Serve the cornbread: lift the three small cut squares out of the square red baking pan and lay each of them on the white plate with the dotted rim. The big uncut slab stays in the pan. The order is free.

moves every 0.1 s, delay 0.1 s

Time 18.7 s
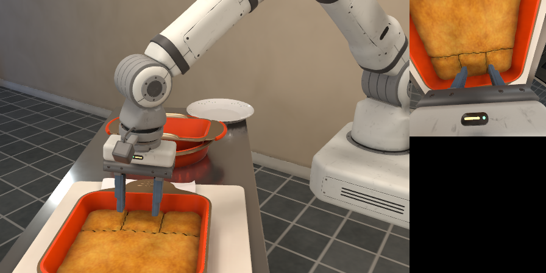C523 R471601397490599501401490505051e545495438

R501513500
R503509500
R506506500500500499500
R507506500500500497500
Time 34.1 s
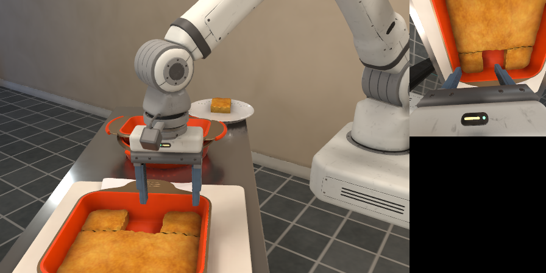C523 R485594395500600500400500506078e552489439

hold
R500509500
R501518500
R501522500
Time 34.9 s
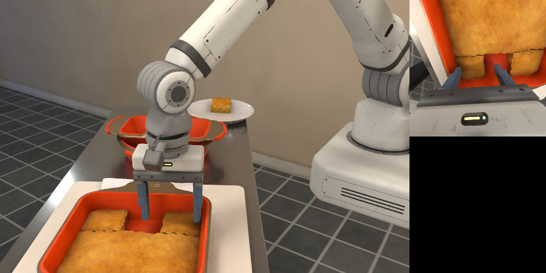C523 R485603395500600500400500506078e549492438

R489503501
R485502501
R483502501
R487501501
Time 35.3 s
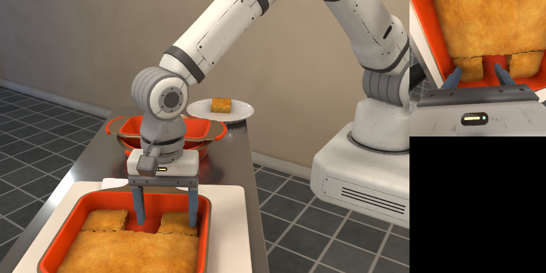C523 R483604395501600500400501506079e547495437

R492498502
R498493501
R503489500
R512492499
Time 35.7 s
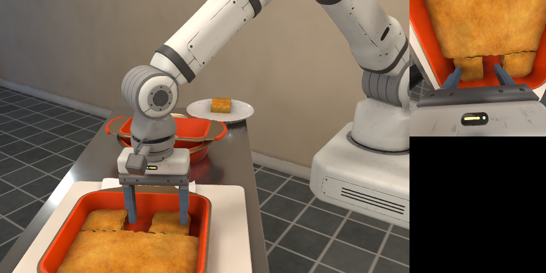C523 R480604396501600500400501506078e546496437

R518498499
R514502500
R506501500
hold
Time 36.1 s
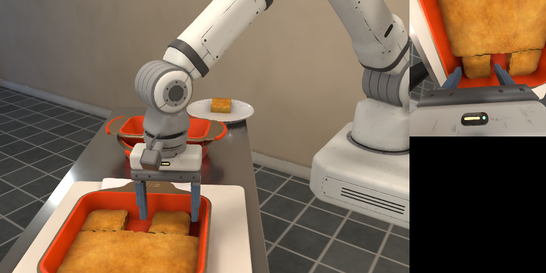C523 R484602395500600500400500506078e549492438

hold
R500506500
R500512500
R500516500
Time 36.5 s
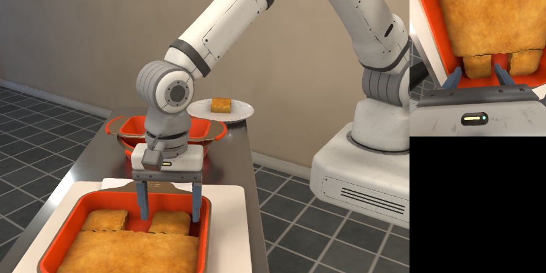C523 R485603395500600500400500506078e549492438

R500513500
R501508500
hold
hold
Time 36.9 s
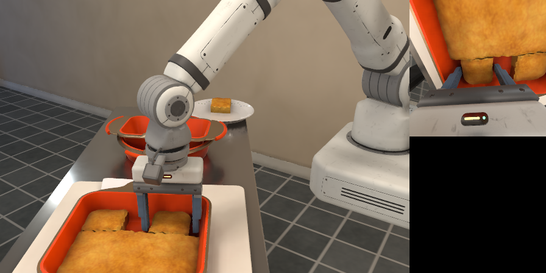C523 R485608395500600500400500506078e548494436

R500499500500500500497
hold
hold
R500500500500500500497
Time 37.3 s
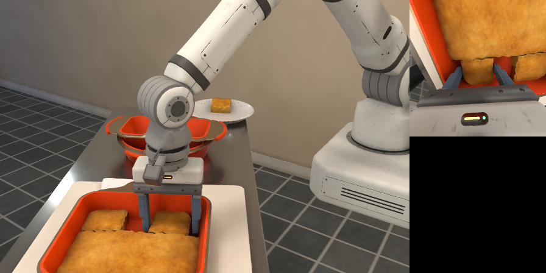C523 R485608395500600500400500506075e548494436

hold
R500500500500500500497
hold
R500499500500500500497
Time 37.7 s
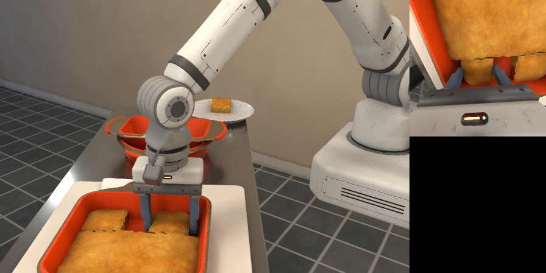C523 R485608395500600500400500506069e548494436

hold
R500500500500500500497
hold
R500500500500500500497
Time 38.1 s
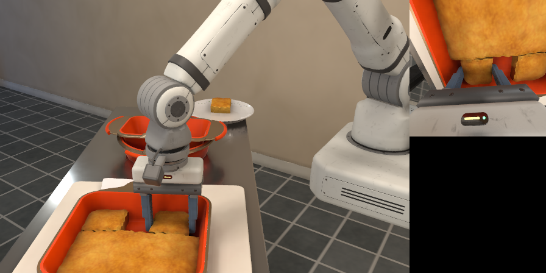C523 R485608395500600500400500506065e548494436

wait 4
R500494500
R499487500
R499477500
R499469500
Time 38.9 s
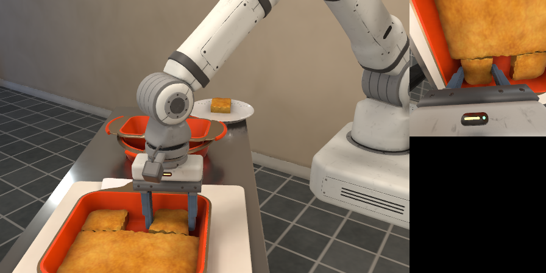C523 R485606395500600500400500506064e548493437

R499459500
R500453503
R503452514
R507458527500499500500
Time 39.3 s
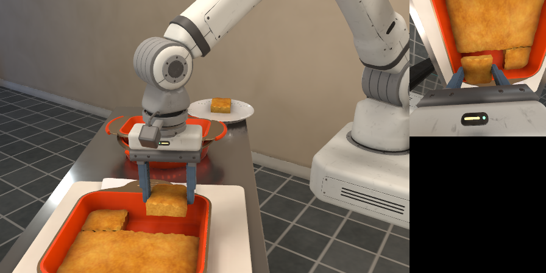C523 R485591396500600500400500506064e553488440

R510472539499493499500
R512486546498488499500
R514496551498486499500
R515498554498487499500
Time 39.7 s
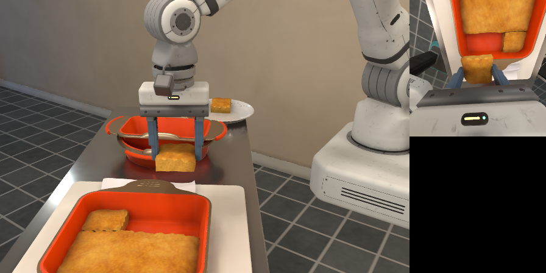C523 R488579409501600498400501498064e560478450

R515499556498488499500
R515500556498488498500
R515500556498488498500
R515500556499489499500
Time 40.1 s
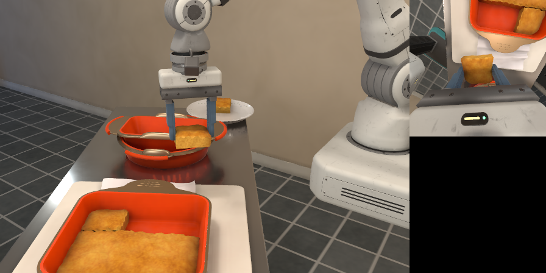C523 R494578431502600496402502480064e567472462

R515499556499489499500
R515499556499489499500
R515499556498488499500
R515500557498488499500
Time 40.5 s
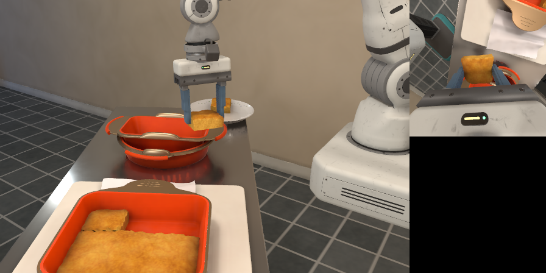C523 R500578454505600494406502465064e573468471

R515500557498488499500
R514500556499489499500
R514499556499489499500
R515499556499488499500
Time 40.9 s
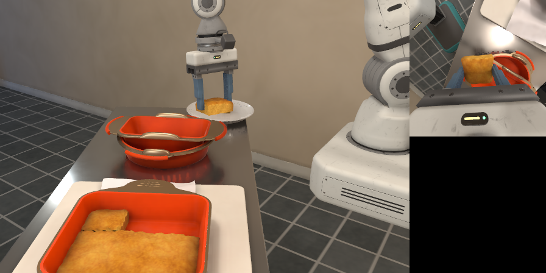C523 R506578477507599491413502450064e578466479

R515500557499488499500
R515500557499488499500
R515500557498489499500
R515500557498488498500
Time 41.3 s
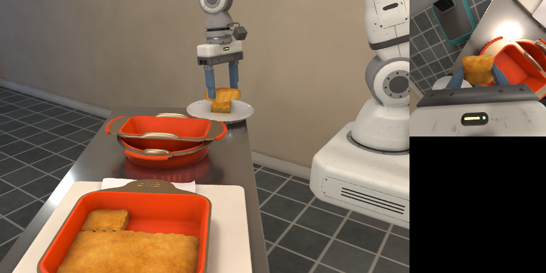C523 R513578499510599491423502437064e580466486

R514500557499488498500
R514500556499488499500
R513501554499487499500
R513504551498486499500
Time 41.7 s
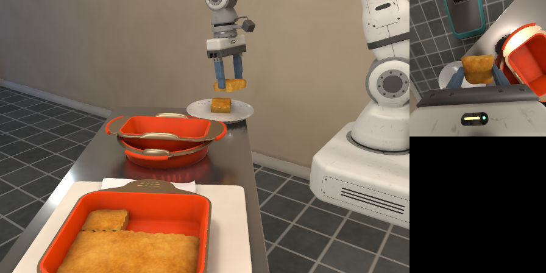C523 R519578522513599489434501425064e579467494

R512515546499488499500
R510526541500493499500
R507536529
R504541516500499500500
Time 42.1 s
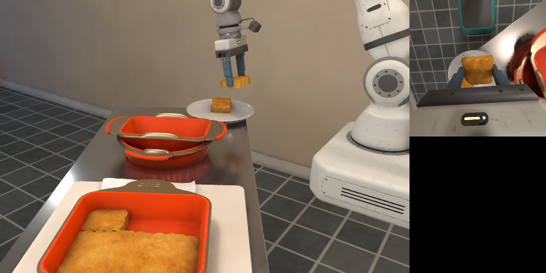C523 R524584541516598490446500416064e575471503

R502538505
R501529501
R500515500
R500505500
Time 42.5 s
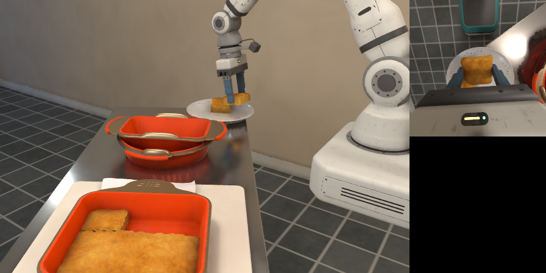C523 R525598545516598489447499415064e568476510

hold
hold
hold
R500507499
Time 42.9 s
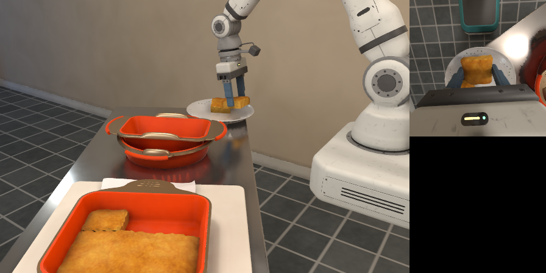C523 R525600545516598490447500415064e567477511

R501515498
R501520498
R500520499
R500515500
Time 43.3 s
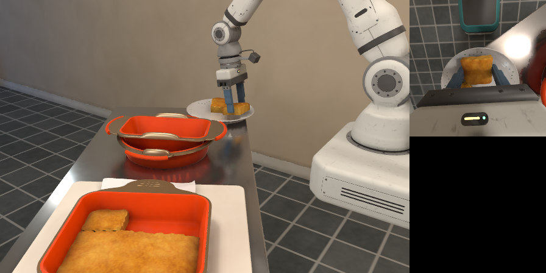C523 R525606545516598490447500415064e565478513

R500510500500500500512
R500504500
hold
hold
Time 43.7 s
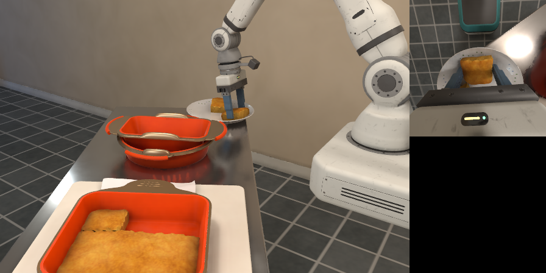C523 R525609545516598490447500415072e563481514

R500500500
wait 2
R499489501
R499476501500500500503
R499461501
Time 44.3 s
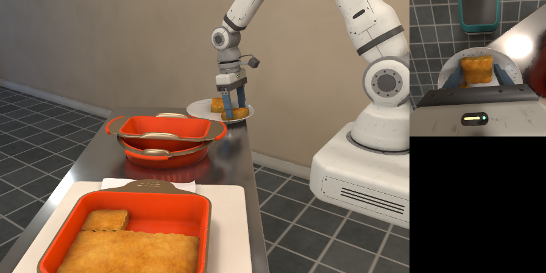C523 R524607545516598490447500415076e563480514

R499454499
R495451491
R492454481500501500500
R486467468501506500500
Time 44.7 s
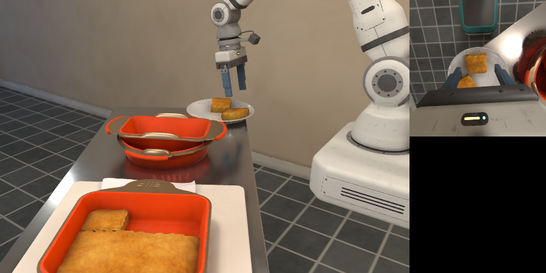C523 R523589543516598490447500415079e571474507

R483482458502511500500
R479494451502512500500
R477498448502512501500
R477500446501511501500
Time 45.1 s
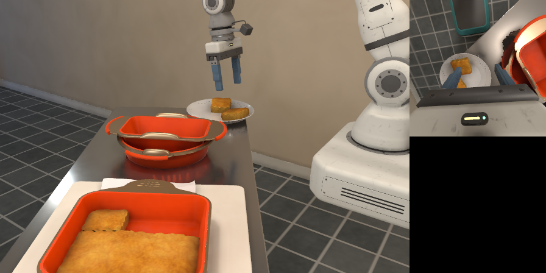C523 R516582526514599491436502423079e575469498

R478500446501511501500
R477500446501511501500
R477500446502511502500
R477500446502511502500
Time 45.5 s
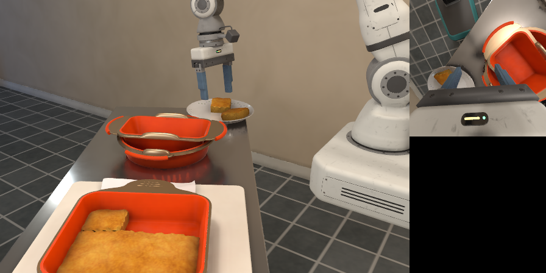C523 R507582504511599491425503434079e573469490

R477500446501512501500
R477500446501512501500
R477501446501511501500
R477500446502511501500
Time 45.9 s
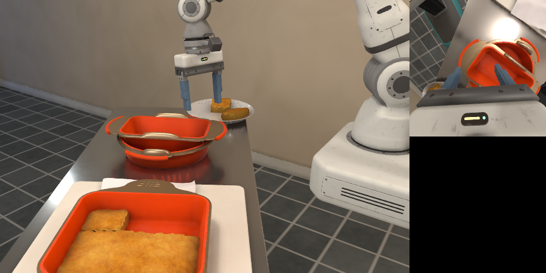C523 R498582483508599492415503447079e569470482

R477500446502511501500
R476500446501511502500
R477501447501511502500
R477500447501511501500
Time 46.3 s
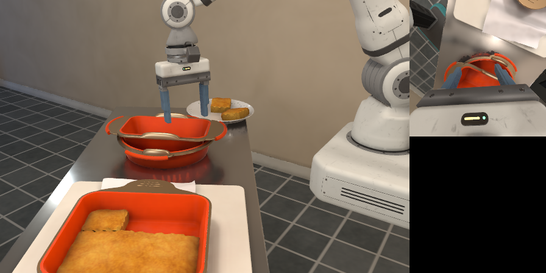C523 R488582461506600494408503461079e563473474

R477500447502511501500
R477500446502511501500
R477500446501511501500
R477500446501511501500
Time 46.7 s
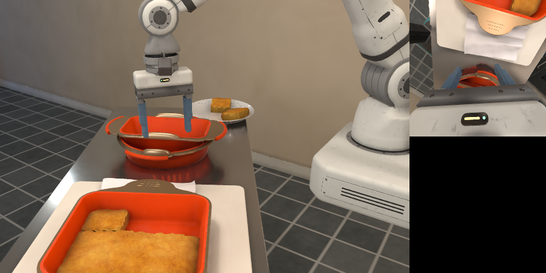C523 R479582439504600496403503475079e556478464

R477501447501511502500
R477501446502511502500
R478500447502511501500
R479502450502513501500
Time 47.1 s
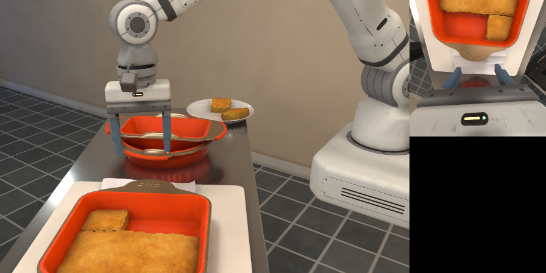C523 R470582418502600498400501491079e549486453

R481505455502514502500
R484514462501509502500
R487523469500504501500
R491528481
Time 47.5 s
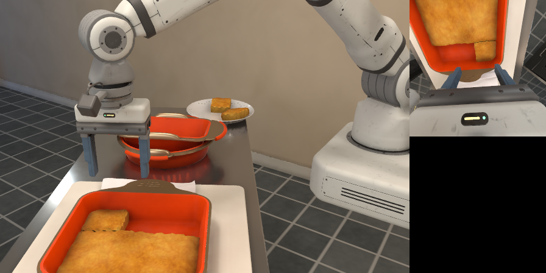C523 R462586400500600500400500506079e542497442

R496525492
R500515499
hold
hold
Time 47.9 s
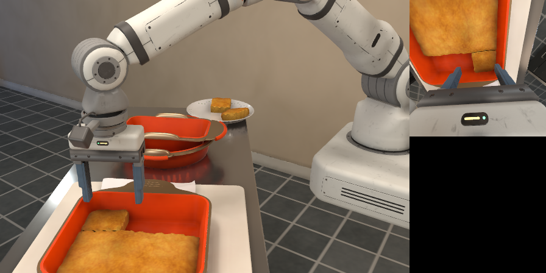C523 R461594397500600500400500506079e538504438

hold
hold
R499509501
R498518501
R498523501
